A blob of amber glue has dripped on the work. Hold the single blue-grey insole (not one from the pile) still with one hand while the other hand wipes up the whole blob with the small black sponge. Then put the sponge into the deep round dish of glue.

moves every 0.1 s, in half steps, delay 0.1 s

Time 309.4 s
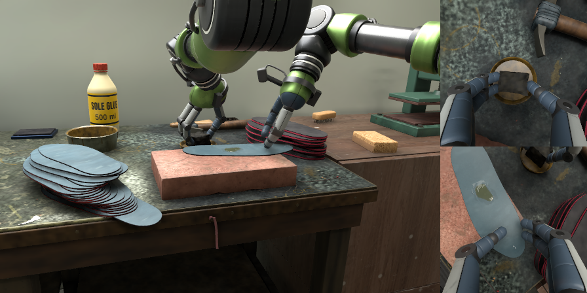C517 R528546426465590525519481596023t500480645i512520647m488520647e604493361 L489554455480594528581500559040t500528645i512472646m488471646e509487347

L503468494500502502500
Rt500497501 L508436485500506502500
L518414464500520500500m500502500
L529410440500534500500i500502500
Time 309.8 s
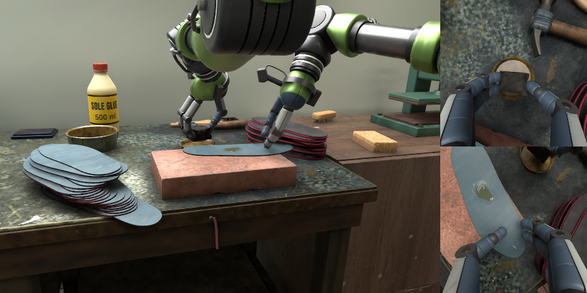C517 R528546426465590525519481596023t500480645i512520647m488520647e604493361 L490545453481594529583500555040t500528645i512472646m488471646e510489344

L539434413498542500500
Rt500496502 L548460394498546500500m500502500
L553486383498546500500t500498500
L557502383500544500500m500502500
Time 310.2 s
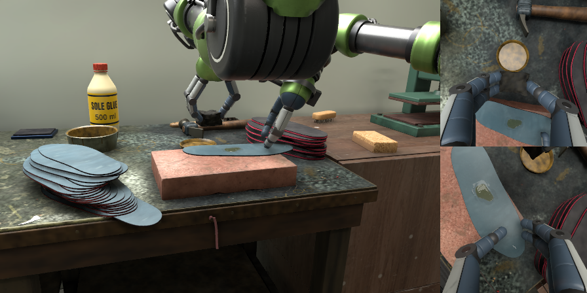C517 R528546426465590525519481596023t500480645i512520647m488520647e604493361 L498536436489594533595501532039t500528645i512473646m488472646e513495330

L557522395500534500500
Rt500495501 L553536414498522500500t500498500i500502500m500502500
R502506500 L544544441498512498500
L532542464m500502500
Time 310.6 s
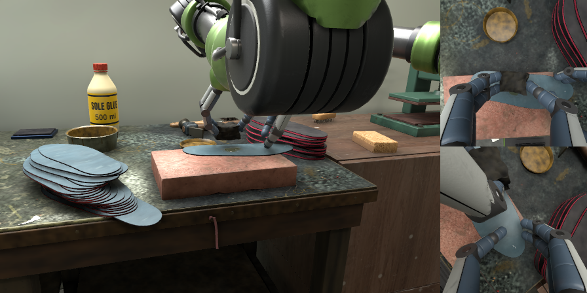C517 R528546426465590525519481596024t500479645i512520647m488520647e604493361 L508542420494594534599501515038t500527645i512473646m488473646e517499316

L518530482t500497500i500502500m500503500
hold
hold
Li500503500
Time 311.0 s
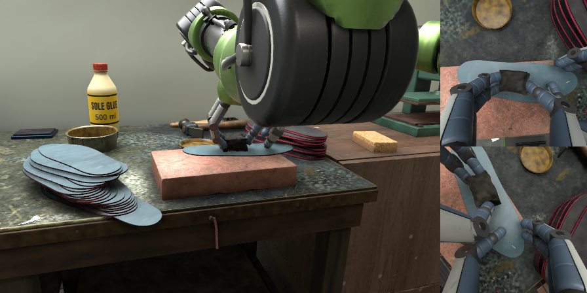C517 R528546426465590525519481596024t500479645i512520647m488520647e604493362 L509545418495594534599500515036t500526645i512473646m488473647e518500314

Li500502500
Lt500499500
L498500500
L492500499500498500500
